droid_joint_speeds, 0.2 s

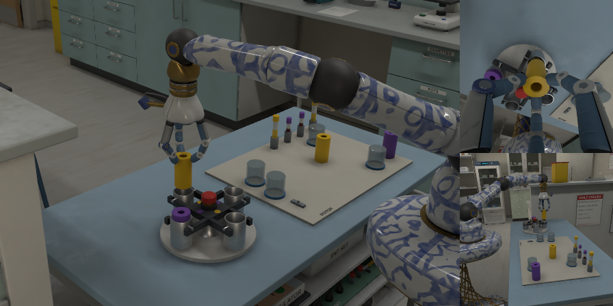R joints -55 63 -66 51 55 90 101, 575 325 177, 0 0 -100, 0 -100 0, 32, tips 0 -24 145, 20 12 145, -21 12 145. Torso joints 528. Base. Camera -310 1124 764, 61 -66 -44, -72 -69 3

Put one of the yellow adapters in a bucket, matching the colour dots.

[0.01, 0.06, 0.06, 0.06, 0.02, -0.08, -0.03, 0.88, 0.000, 0.000, 0.000, 0.000, 0.000, 0.000, 0.000, 0.000, 0.000, 0.000, 0.000, 0.000, 0.00]
